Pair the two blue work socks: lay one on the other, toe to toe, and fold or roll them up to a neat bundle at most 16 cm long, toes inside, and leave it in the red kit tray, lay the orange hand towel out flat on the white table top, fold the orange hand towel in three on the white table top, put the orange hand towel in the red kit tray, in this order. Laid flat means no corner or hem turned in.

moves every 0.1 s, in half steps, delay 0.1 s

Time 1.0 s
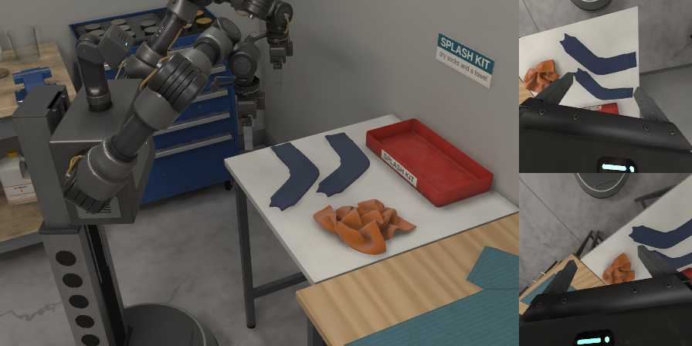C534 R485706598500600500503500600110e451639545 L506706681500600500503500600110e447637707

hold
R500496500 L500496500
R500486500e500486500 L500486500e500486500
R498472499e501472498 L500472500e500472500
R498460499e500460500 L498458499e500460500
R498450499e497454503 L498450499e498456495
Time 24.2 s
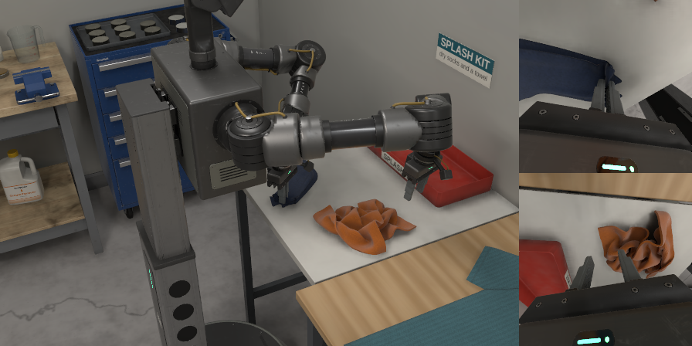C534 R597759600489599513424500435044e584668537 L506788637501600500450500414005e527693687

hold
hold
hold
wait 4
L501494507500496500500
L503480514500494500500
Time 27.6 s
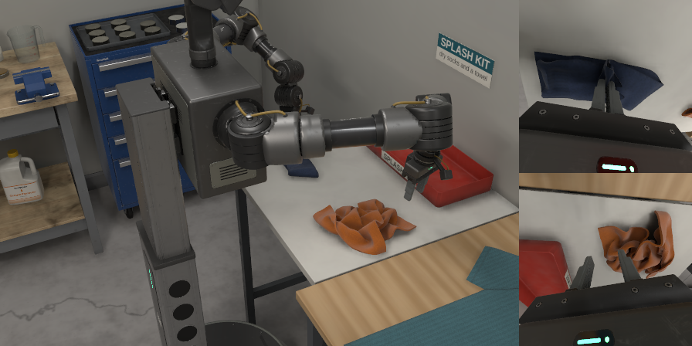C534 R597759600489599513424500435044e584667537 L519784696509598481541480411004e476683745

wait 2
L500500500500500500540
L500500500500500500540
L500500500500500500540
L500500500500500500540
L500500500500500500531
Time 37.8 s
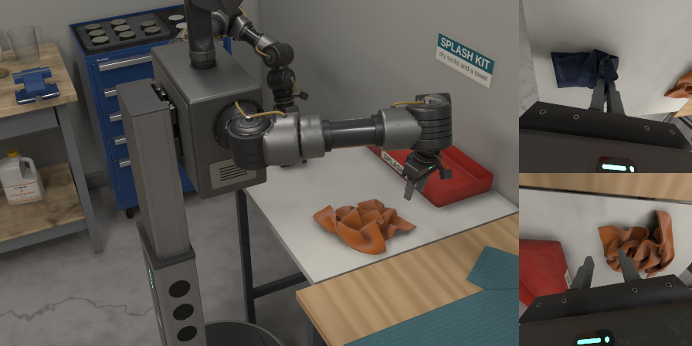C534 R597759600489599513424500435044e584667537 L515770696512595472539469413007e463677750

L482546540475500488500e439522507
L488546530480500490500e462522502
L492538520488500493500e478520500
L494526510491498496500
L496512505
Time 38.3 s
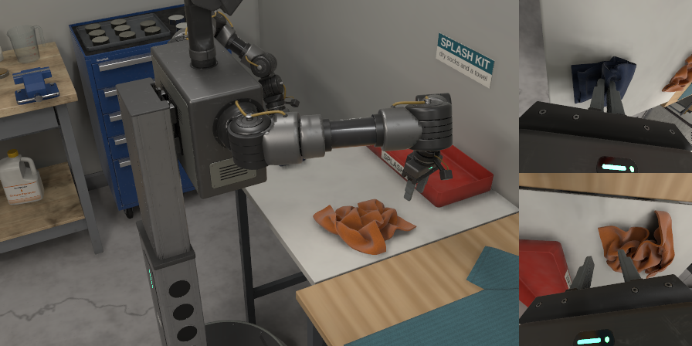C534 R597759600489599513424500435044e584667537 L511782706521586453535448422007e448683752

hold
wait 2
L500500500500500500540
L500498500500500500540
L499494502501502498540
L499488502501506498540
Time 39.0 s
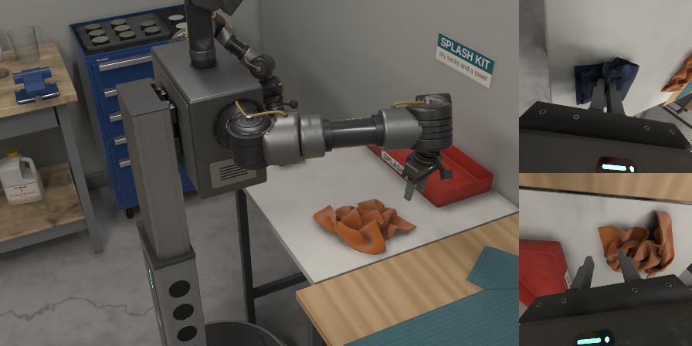C534 R597759600489599513424500435044e584667537 L510782706522585452535447423011e447684752

L498476506504512495540
L497464507506520490540
L495456511508528486540
L495452511510532485540
L496458509510534485528
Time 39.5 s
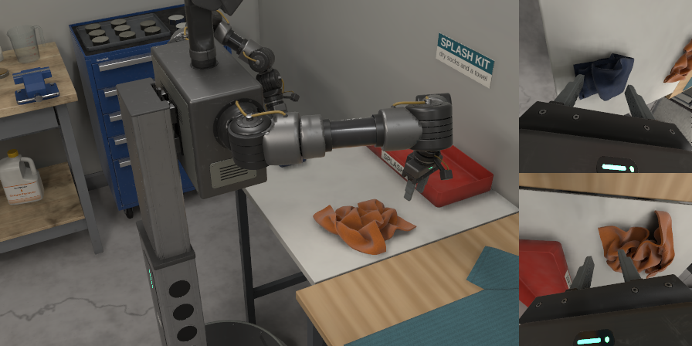C534 R597759600489599513424500435044e584667537 L510775708521585452521448417082e444680753

L497468503510536485500
L500482500509534484500
L502488496509534484500
L502492494510534485500
L502492494510534485500
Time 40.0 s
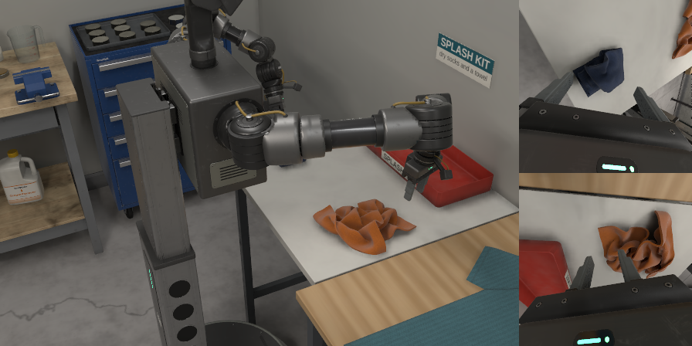C534 R597759600489599513424500435044e584667537 L509768709519587454487456411110e443677753

L502492494510534485500e513488501
L502492494509534484500
L502494494509534484500
L502496494510536485500
L502498494510534485500
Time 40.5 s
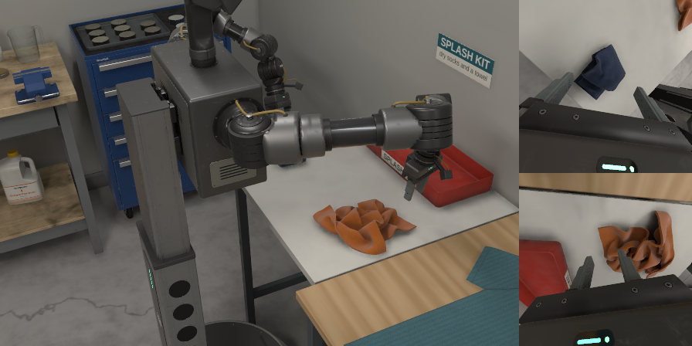C534 R597759600489599513424500435044e584667537 L510766708518588456454468417110e445675753

L503504493509534484500
L503510493509534484500
L503514493510534485500
L504514491510534485500
L504514491510534485500
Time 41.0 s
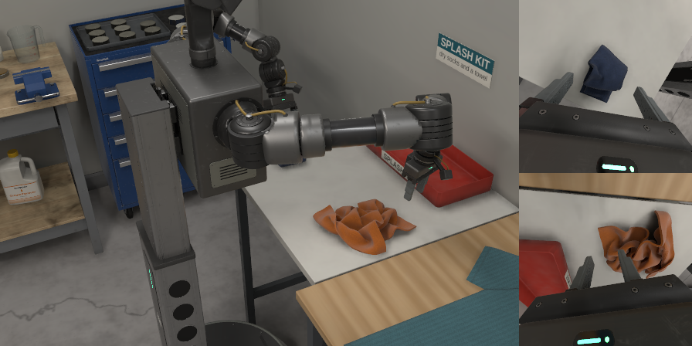C534 R597759600489599513424500435044e584667537 L510767706517589458429481432110e448675753

L504514491509532484500
L503514493508530486500e512500498
L500510494506522490500e509500499
L502506496505514493500e509498499
L501502498502508496500
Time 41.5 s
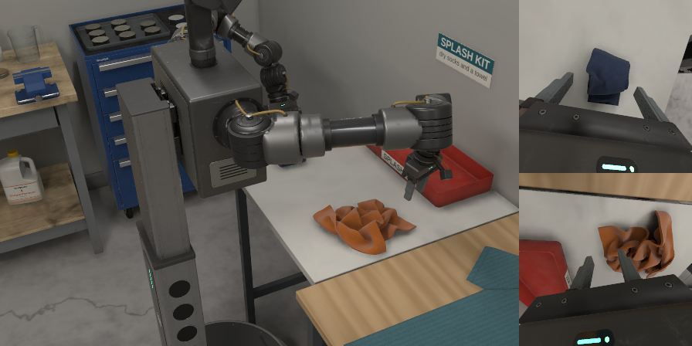C534 R597759600489599513424500435044e584667537 L512771704517591461410498456110e451676752

hold
hold
hold
L497510492
L495522485
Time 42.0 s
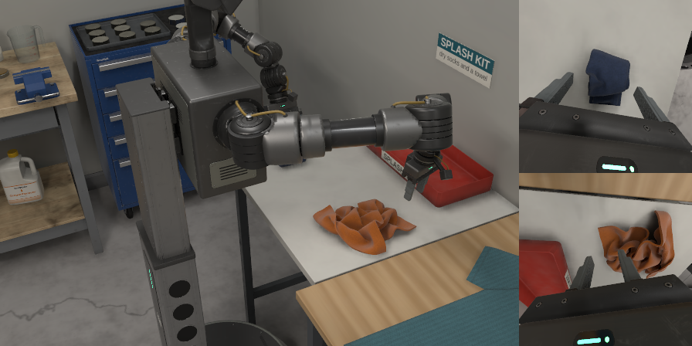C534 R597759600489599513424500435044e584667537 L512772704517590461409500459110e451675752

L493536484
L496548490
L498554495
L499554497
L498542499
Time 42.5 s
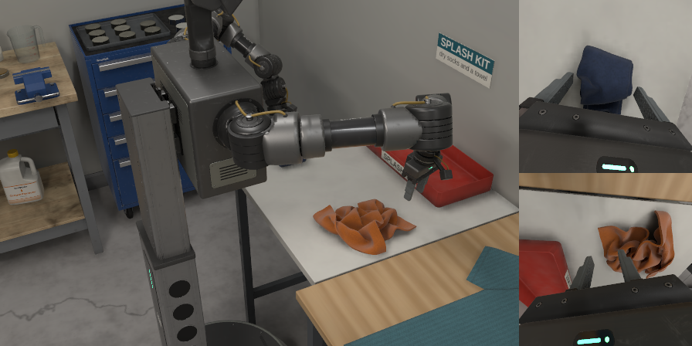C534 R597759600489599513424500435044e584667537 L511783701517590461409499459110e455681751

L500530500
L500516500
hold
hold
L498502499500500500500
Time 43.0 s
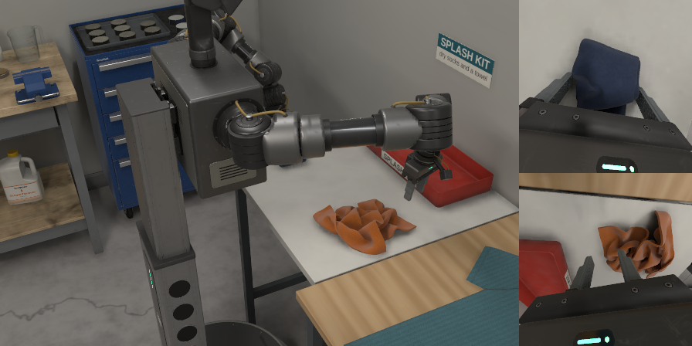C534 R597759600489599513424500435044e584667537 L511788701518590461409500459110e456685751

hold
hold
L500502500502500501460
L500502500500500500460
L500502500500500500460
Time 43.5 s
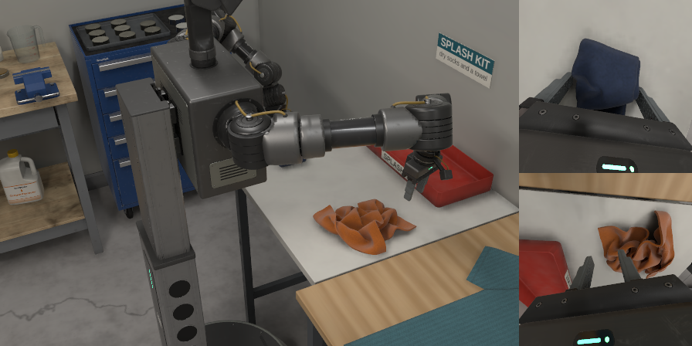C534 R597759600489599513424500435044e584667537 L511788701517591462409500459110e456685751

L500502500500500500460
L500502500500500500490
L503502499500500500490
L501502498500500500490
L503504499500500500490
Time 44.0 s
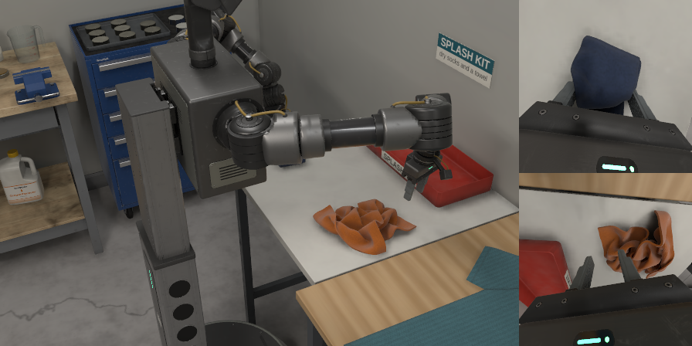C534 R597759600489599513424500435044e584667537 L510788701518591462409500459083e456685751

L500502500500500500490
L500502500500500500490
L498502499500500500490
L501502498500500500490
L501502498500500500490
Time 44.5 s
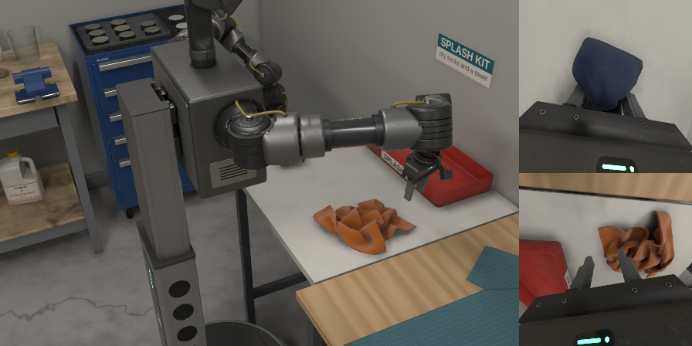C534 R597759600489599513424500435044e584667537 L511788701518591462409500459055e456685751

L499502497500500500490
L499502497500500500490
L498502499500500500490
L498502499500500500490
L498502499500500500490
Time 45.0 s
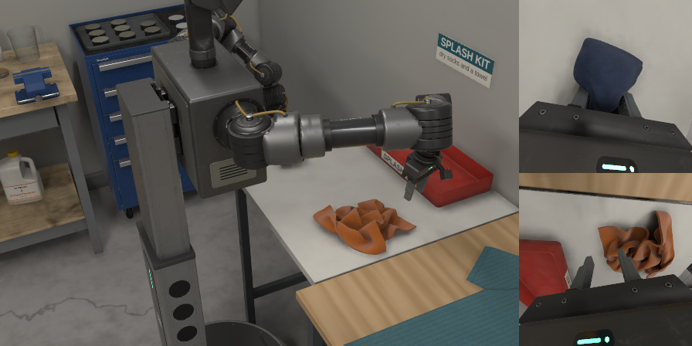C534 R597759600489599513424500435044e584667537 L511788701517591462409500459039e456685751

L500502500500500500490
L500502500500500500490
L500502500500500500490
L500502500500500500490
L500502500500500500490
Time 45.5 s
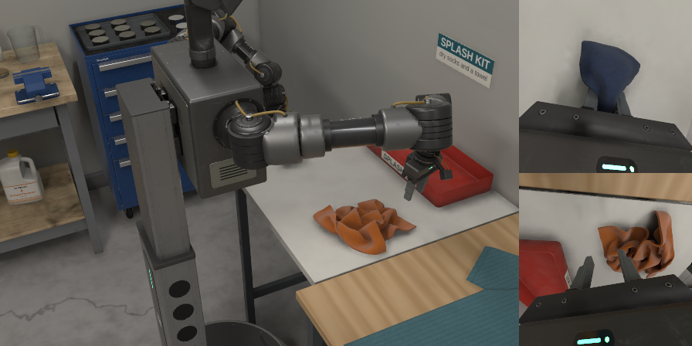C534 R597759600489599513424500435044e584667537 L510788701517591462409500459021e456685751

L500502500500500500490
L500502500500500500492
L500502500500500500492
L500502500500500500492
L500502500500500500492
L500502500500500500492
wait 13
L506490500500496500500
L511476500500490500500
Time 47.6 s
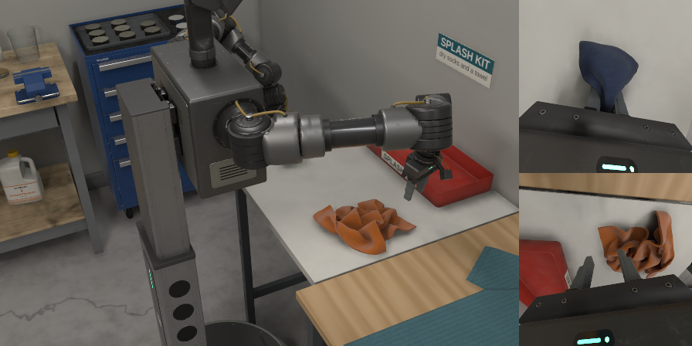C534 R597759600489599513424500435044e584667537 L510788701517591462409500459015e456685751

L517454500500484500500
L523438501498480499500e487468506
L535432504499474497500e494462504
L546440504500470500500e504474502
L561456505500466500500e520484498
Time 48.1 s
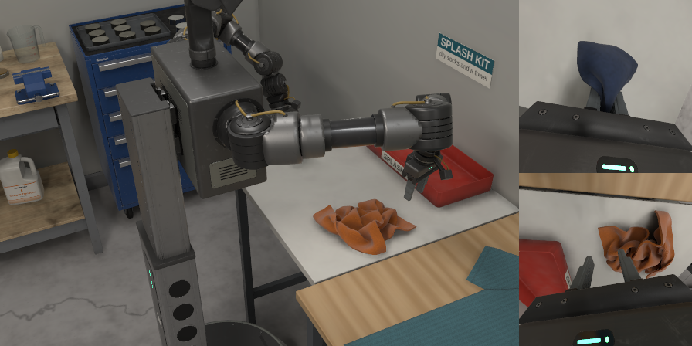C534 R597759600489599513424500435044e584667537 L516776702524590464416501446015e454679752

L572472508500462500500e535490495
L581480509499460497500e545496490
L581484507499460497500e548496489
L581484507499458497500
L581484507501458498500
